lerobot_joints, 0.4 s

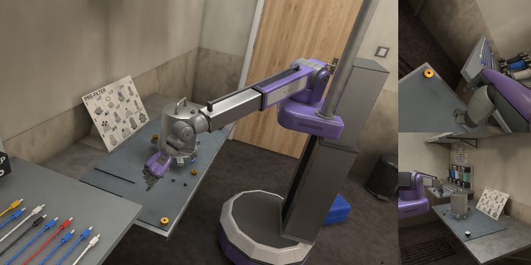R joints -49 76 248 10 -36 -44, 586 633 836, 32 -6 -95, 16 99 -1, 24, tips 15 18 122, 15 77 123, 6 37 87, -9 31 78, -18 32 70. Torso joints 706. Base. Camera 324 1434 1555, 13 -86 -49, -97 -22 14
{"j1.pos": -48.6, "j2.pos": 76.3, "j3.pos": 248.2, "j4.pos": 9.9, "j5.pos": -36.5, "j6.pos": -44.5, "grip.pos": 25, "thumb_x.pos": 14.5, "thumb_y.pos": 18.1, "thumb_z.pos": 122.0, "index_x.pos": 15.2, "index_y.pos": 77.0, "index_z.pos": 123.2, "middle_x.pos": 6.4, "middle_y.pos": 36.6, "middle_z.pos": 87.2, "ring_x.pos": -8.7, "ring_y.pos": 31.4, "ring_z.pos": 78.4, "little_x.pos": -18.3, "little_y.pos": 32.2, "little_z.pos": 70.3, "t1.pos": 705.5, "forward.pos": 0.0, "left.pos": 0.0, "turn_left.pos": 0.0}

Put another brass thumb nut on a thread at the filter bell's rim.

{"j1.pos": -57.2, "j2.pos": 70.8, "j3.pos": 259.3, "j4.pos": -5.9, "j5.pos": -27.4, "j6.pos": -29.2, "grip.pos": 26, "thumb_x.pos": 14.5, "thumb_y.pos": 18.3, "thumb_z.pos": 122.0, "index_x.pos": 15.1, "index_y.pos": 76.9, "index_z.pos": 123.2, "middle_x.pos": 6.3, "middle_y.pos": 35.9, "middle_z.pos": 86.6, "ring_x.pos": -8.7, "ring_y.pos": 31.2, "ring_z.pos": 78.1, "little_x.pos": -17.8, "little_y.pos": 32.3, "little_z.pos": 70.7, "t1.pos": 705.5, "forward.pos": -0.1, "left.pos": 0.0, "turn_left.pos": 0.0}
